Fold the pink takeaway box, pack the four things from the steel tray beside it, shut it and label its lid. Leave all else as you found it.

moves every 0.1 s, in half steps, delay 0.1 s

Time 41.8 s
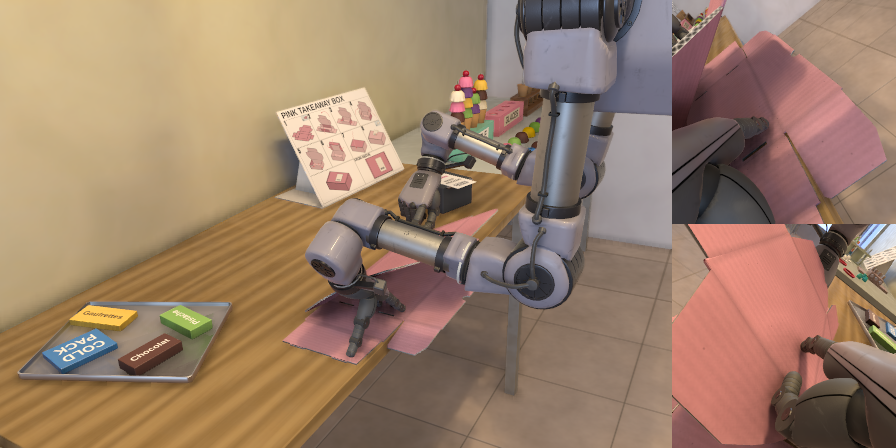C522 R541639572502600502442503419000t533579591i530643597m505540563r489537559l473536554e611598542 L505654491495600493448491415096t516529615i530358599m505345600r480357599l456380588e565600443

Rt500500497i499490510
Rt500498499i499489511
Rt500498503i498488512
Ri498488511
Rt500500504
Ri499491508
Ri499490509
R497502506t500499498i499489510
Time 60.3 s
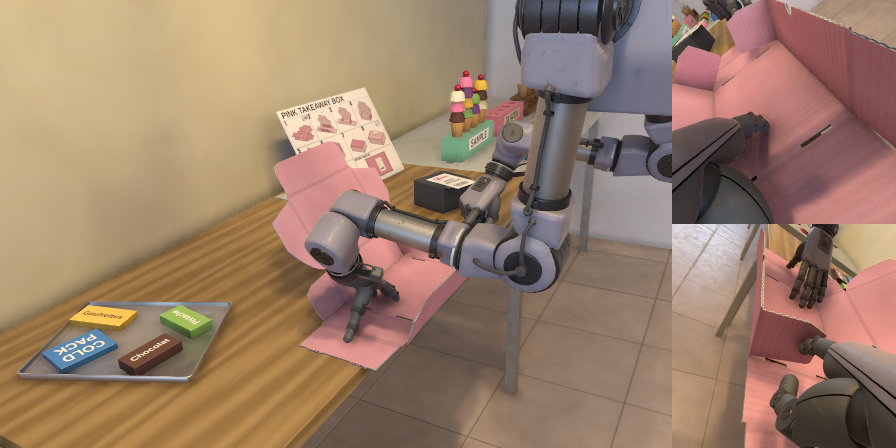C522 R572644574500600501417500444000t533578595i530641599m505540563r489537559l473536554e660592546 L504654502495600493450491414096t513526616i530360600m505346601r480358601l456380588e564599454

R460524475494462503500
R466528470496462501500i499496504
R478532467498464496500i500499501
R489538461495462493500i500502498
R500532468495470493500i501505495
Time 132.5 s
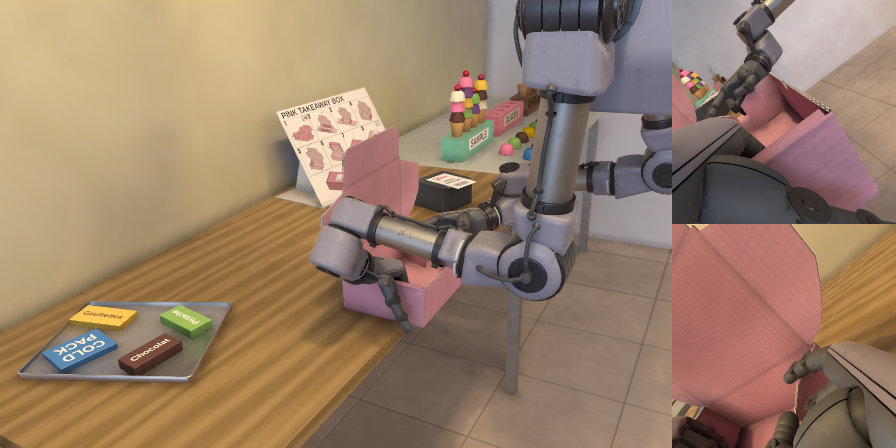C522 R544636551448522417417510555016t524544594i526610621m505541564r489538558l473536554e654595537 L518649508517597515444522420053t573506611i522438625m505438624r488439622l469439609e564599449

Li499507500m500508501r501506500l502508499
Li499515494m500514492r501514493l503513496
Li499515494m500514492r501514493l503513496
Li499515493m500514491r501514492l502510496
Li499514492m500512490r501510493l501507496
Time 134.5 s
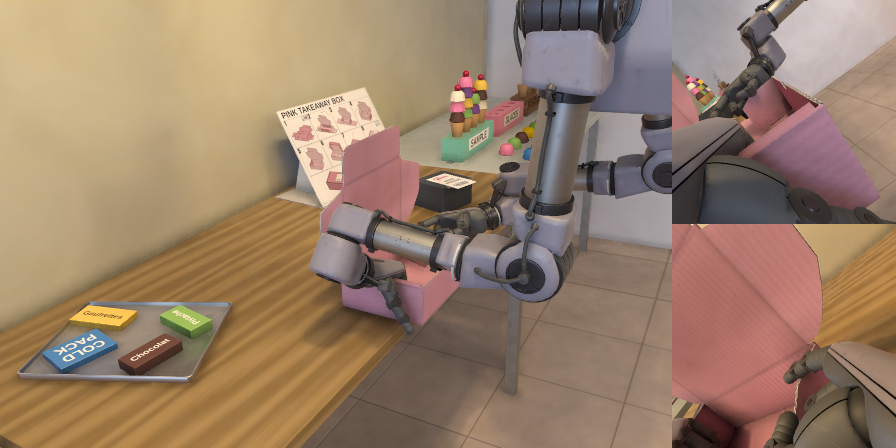C522 R544636551448522417417510555016t524545594i526610621m505541564r489538558l473536554e654595537 L519650510521596520445528421027t573506611i520464608m505463605r490464602l473460598e563599447

L500508500504500498500m500499501
L500508498m500500499r500500499
L500510498
L502512498i500501499m500500499
L502514498i500501500
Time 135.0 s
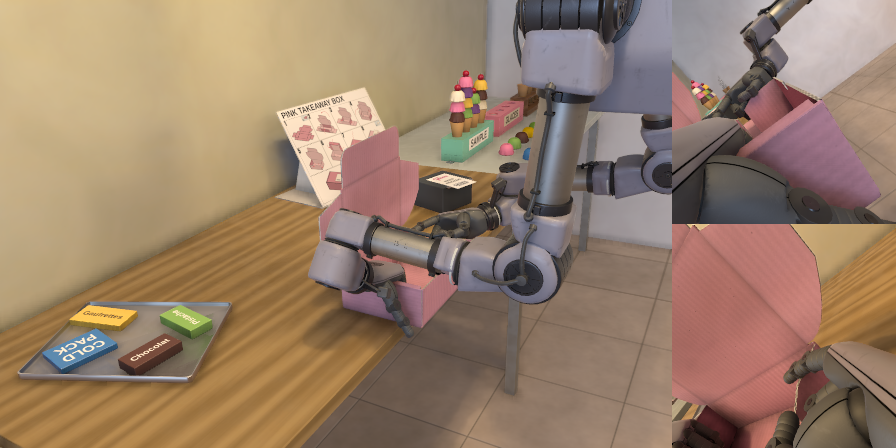C522 R544636551448522417417510555016t524544594i526610621m505541564r489538558l473536554e654595537 L518651510521595522445530422027t573506611i520465606m505463606r490464602l473460598e562599447

Li500500501
hold
Li500499501
hold
hold
L504516498
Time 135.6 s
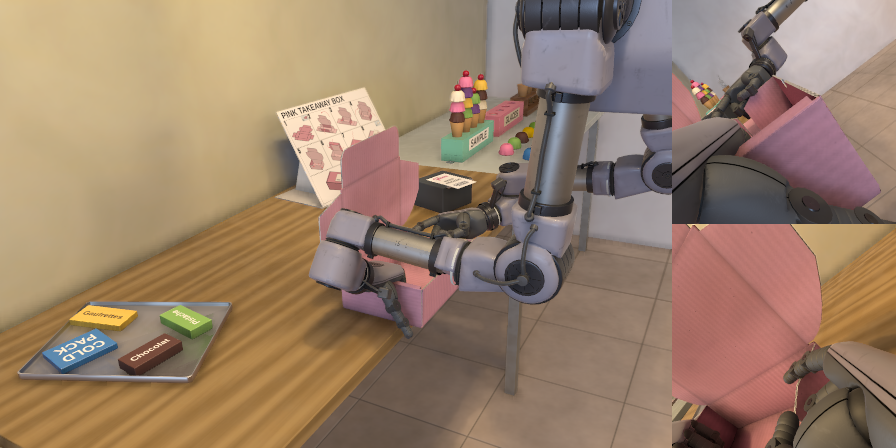C522 R544636551448522417417509555016t524544594i526610621m505541564r489538558l473536554e654595537 L518652510519595523445530422027t573506611i520464608m505462606r490464602l473460598e563599447

L504520498i500500499r500501499
L505524495i500501498
R504508499 L505526495
L507530495i500502498r500501499
L507532495
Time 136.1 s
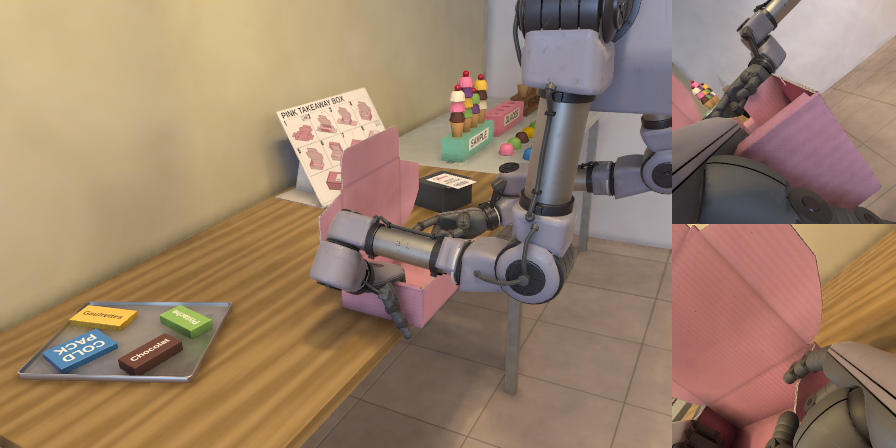C522 R544636551448522417417509555016t524544594i526610621m505541564r489538558l473536554e654595537 L518652510517596523444529422027t573506611i520464607m505462606r490464602l473460598e563599447

Li500503499
Li500503500
Li500503501
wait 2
L509522495
L509512495
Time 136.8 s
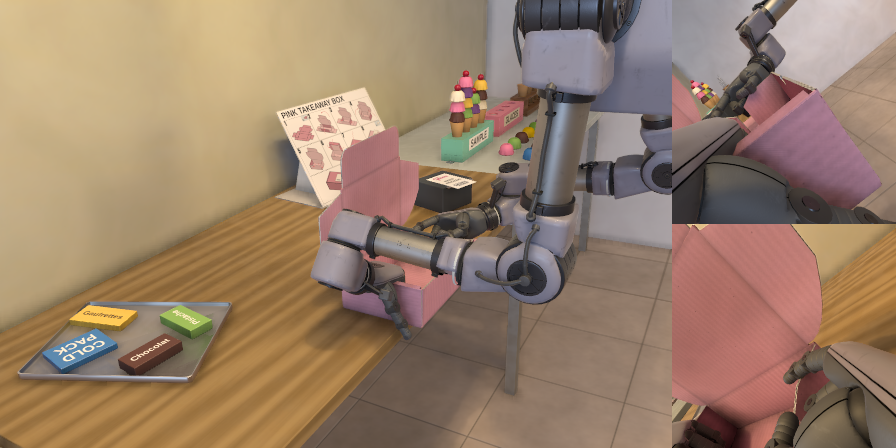C522 R544636551448522417417509555017t524544594i526610621m505541564r489538558l473536554e654595537 L517652511516596524444529422026t573506611i520466608m505462606r490465601l473460598e564599447

L507504495
L507498495i500498499r500500501
L506496497i500495500
L506498501i501493501r500499501
Li500497499r500499499
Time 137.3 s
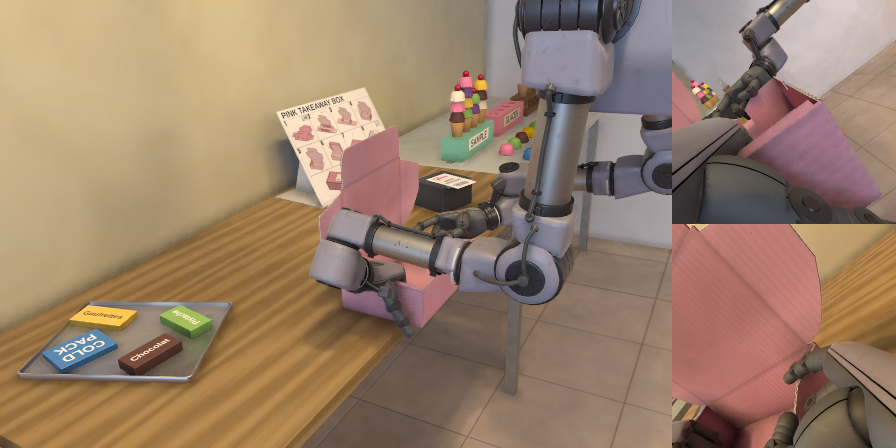C522 R544636551448522417417510555017t524544594i526610621m505541564r489538558l473536554e654595537 L518651510520595522445530422028t573506611i520464608m505462606r490464602l473460598e563600447

Li500502499r500500498
Li500504499r500501497
Lr500503497
Li500502499r500504497
L500502498i500503499r500504498
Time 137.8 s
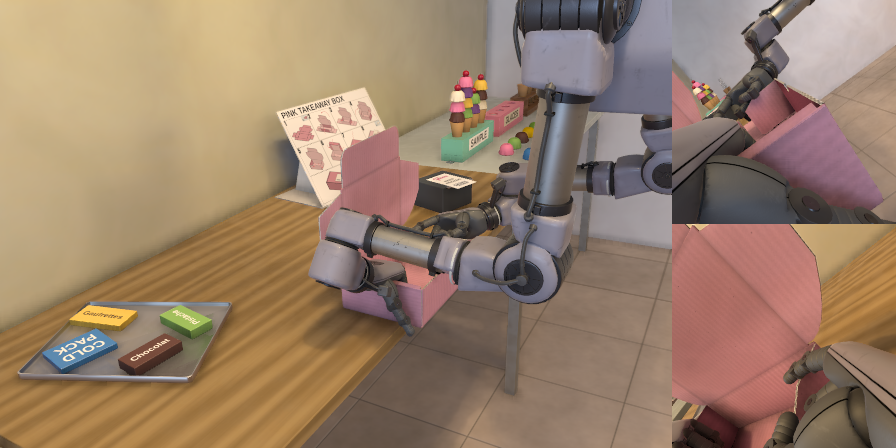C522 R544636551448522417417510555016t524544594i526610621m505541564r489538558l473536554e654595537 L519651510522595522445531422028t573506611i520463608m505462606r490464601l473460598e563599447

Li500502499r500503499
L499502496r500502501
Li500499500r500500502
Lr500498502
Lr500496501
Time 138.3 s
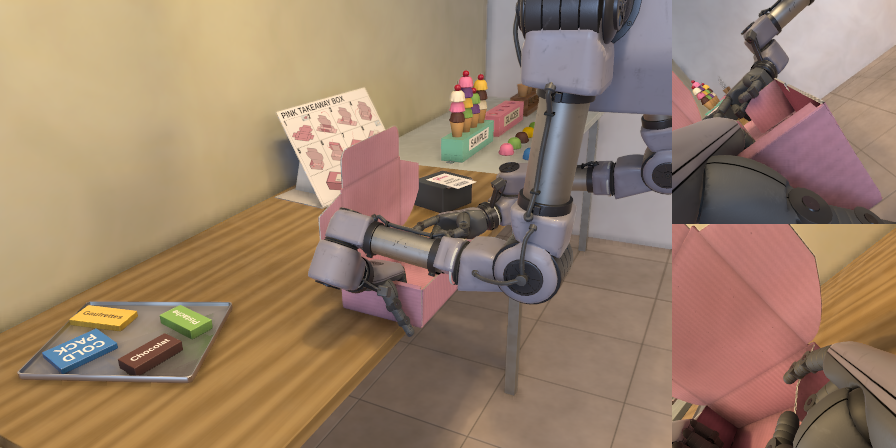C522 R544636551448522417417510555016t524544594i526610621m505541564r489538558l473536554e654595537 L519651510522595522445530422027t573506611i520465607m505462606r490466602l473460598e562599447

Lr500495500
Li500501500r500496499
Lr500500499
L499502496i500502499r500503500
Li500503498
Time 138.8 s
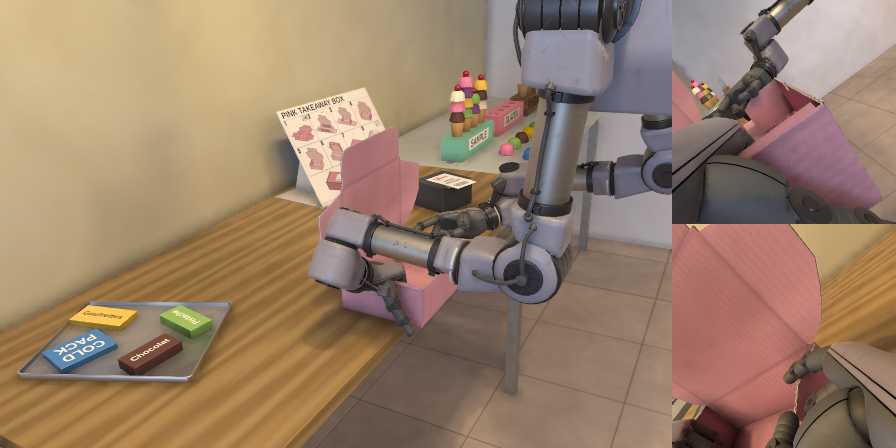C522 R544636551448522417417510555016t524544594i526610621m505541564r489538558l473536554e654595537 L519651510522595522445530422027t573506611i520464608m505462606r490461602l473460598e562599447

L499504496
L499506496i500502497
L499508496
L499510496i500501498
Li500500499
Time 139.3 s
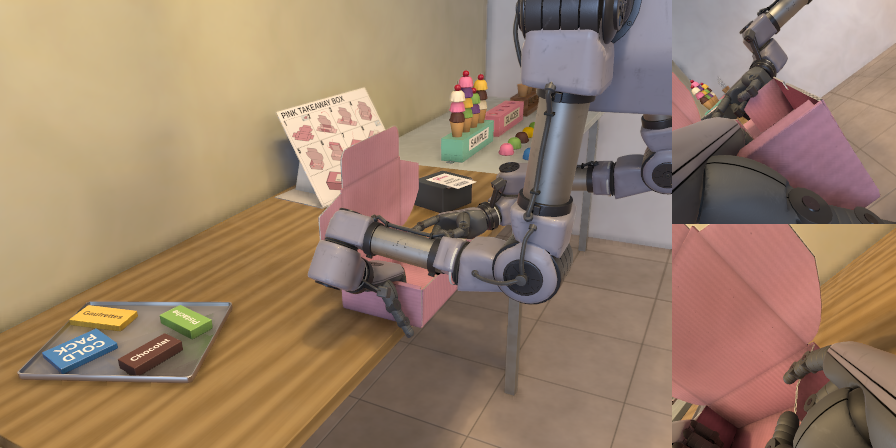C522 R544636551448522417417510555016t524544594i526610621m505541564r489538558l473536554e654595537 L518651510521595522445530422027t573506611i520465606m505462606r490464602l473460598e562599447

Li500500501
hold
Li500501502
Lr500500499
L501510496
L501512496i500501499r500501498
L503514496i500501498
L503518494i500500497
L503520494r500501500
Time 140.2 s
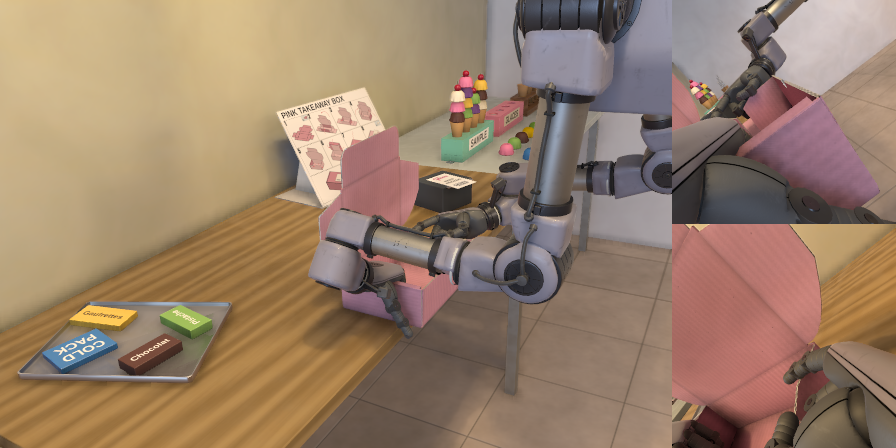C522 R544636551448522417417510555016t524544594i526610621m505541564r489538558l473536554e654595537 L518652510520596522444529422027t573506611i520465608m505462606r490464601l473460598e563599447

L505522493i500500497
Li500501498r500501501
Li500502499
Li500503501
hold
L507522493
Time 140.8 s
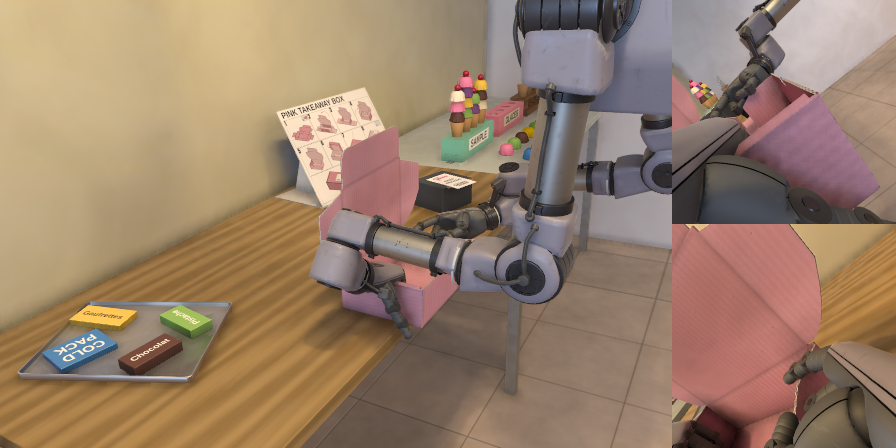C522 R544636551448522417417510555017t524544594i526610621m505541564r489538558l473536554e654595537 L518652510518596523444529422027t573506611i520464607m505462606r490465602l473460598e563599447

L507524493
L505526491
L507530491i500499499r500499499
L507532491
L507534489r500499498
L507536489
